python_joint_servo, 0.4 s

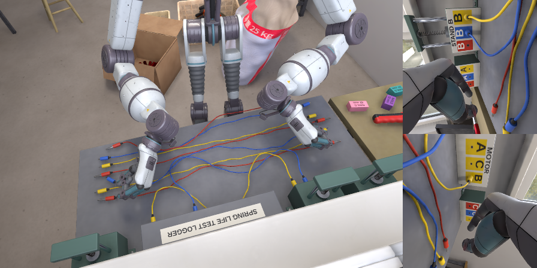R joints 18 28 -25 108 -39 -72 5, 638 -369 77, 20 -85 -49, 98 19 6, 10, tips 21 36 153, 23 80 155, 9 54 92. L joints 25 42 -50 117 -35 -104 28, 507 349 75, -1 87 -49, -100 -5 -6, 10, tips 21 -37 153, 23 -80 155, 8 -54 92. Torso joints 530. Camera 966 -82 828, -57 -1 -82, 6 100 -6
right.servo_j([0.322, 0.480, -0.433, 1.877, -0.675, -1.248, 0.092])
right.gripper.move(0.010)
right.move_thumb(0.021, 0.036, 0.153)
right.move_index(0.023, 0.080, 0.155)
right.move_middle(0.009, 0.054, 0.092)
left.servo_j([0.437, 0.727, -0.881, 2.040, -0.616, -1.812, 0.493])
left.gripper.move(0.010)
left.move_thumb(0.021, -0.037, 0.153)
left.move_index(0.023, -0.080, 0.155)
left.move_middle(0.008, -0.054, 0.092)
torso.move(0.530)

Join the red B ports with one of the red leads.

right.servo_j([0.330, 0.455, -0.420, 1.835, -0.710, -1.286, 0.126])
right.move_index(0.023, 0.080, 0.154)
right.move_middle(0.009, 0.055, 0.092)
left.servo_j([0.432, 0.702, -0.866, 2.007, -0.620, -1.853, 0.514])
left.gripper.move(0.009)
left.move_index(0.023, -0.079, 0.155)
